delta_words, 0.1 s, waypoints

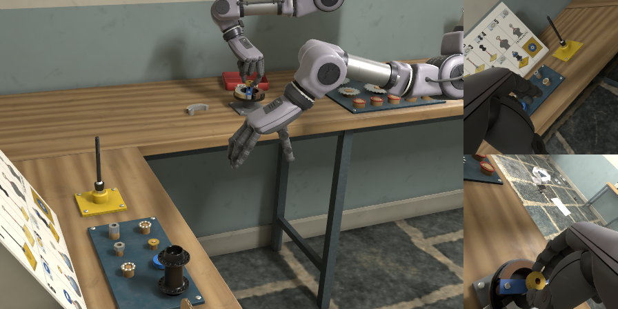R 87 649 1917, 0 100 0, 81 0 -59, 21, tips 14 29 124, 22 65 125, 5 64 126, -12 43 56, -28 40 51. L 88 564 1188, 0 100 0, 99 0 13, 96, tips 15 12 123, 26 -105 124, 5 -106 125, -16 -106 122, -40 -102 103. Base. Camera 1524, 2 43 90, 100 -5 0

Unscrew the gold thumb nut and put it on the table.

R left 1 up 9 cw 16 close 14t501514495i500492498m500491496r500499500l500500500 L right 0 B500500500
